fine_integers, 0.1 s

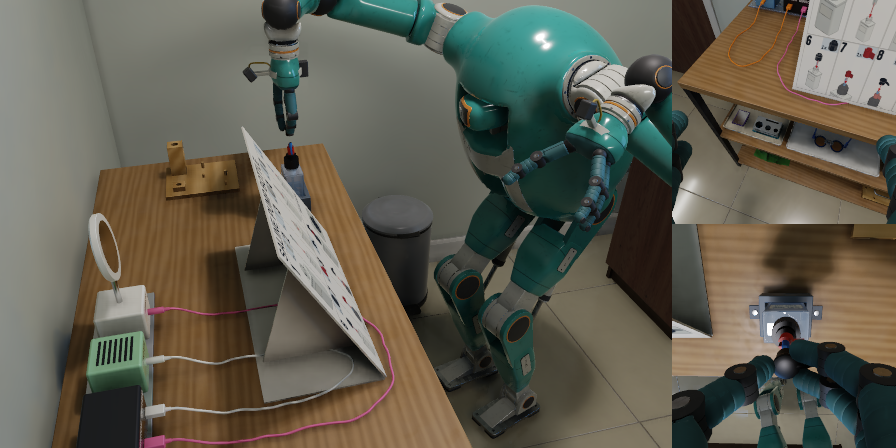R 565 -119 998, 1 1 -100, -21 -98 -1, 11, tips 0 -15 145, 12 12 146, -12 14 146. L 393 434 1056, 79 4 -61, 3 -100 -3, 126, tips 0 75 145, 12 -74 147, -12 -74 147. Base. Camera 1045 1007 1542, -39 -74 -55, -88 47 -2
56548,-11942,99773,-31127,3262,-129,1064,0,-1501,14536,1152,1194,14624,-1151,1351,14632,39287,43437,105627,-27820,-184,-13761,12610,0,7515,14544,1152,-7409,14653,-1151,-7409,14653,0,0,0

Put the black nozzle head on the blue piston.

56528,-11929,98964,-31118,3330,-127,0,0,-1129,14394,1152,877,14529,-1152,1074,14539,39289,43433,105625,-27820,-184,-13760,12610,0,7516,14543,1152,-7410,14652,-1152,-7410,14652,0,0,0
